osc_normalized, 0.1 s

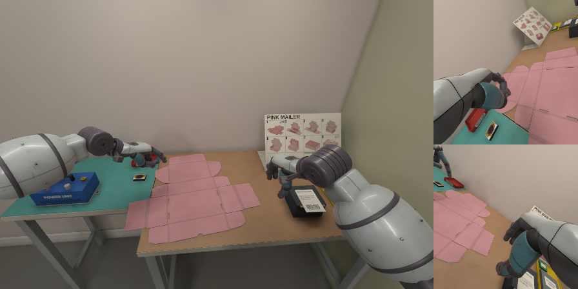R 737 -113 191, 16 6 -99, 93 34 17, 60, tips 21 18 153, 30 98 155, 6 98 155. L 780 405 153, 10 -6 -99, -90 41 -12, 0, tips 45 -96 117, 40 -136 150, 7 -50 80. Base. Head 9 32. Camera 194 14 684, 83 14 -53, 16 -99 0

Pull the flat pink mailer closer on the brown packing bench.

[0.107, 0.100, -0.024, 0.006, -0.005, 0.013, -0.01, 0.000, 0.000, 0.000, 0.000, 0.000, 0.000, 0.000, 0.000, 0.000, 0.016, 0.043, -0.038, -0.007, -0.006, -0.017, 1.00, 0.000, 0.000, 0.000, 0.000, 0.000, 0.000, 0.000, 0.000, 0.000, 0.000, 0.000, 0.000, 0.000, 0.000]
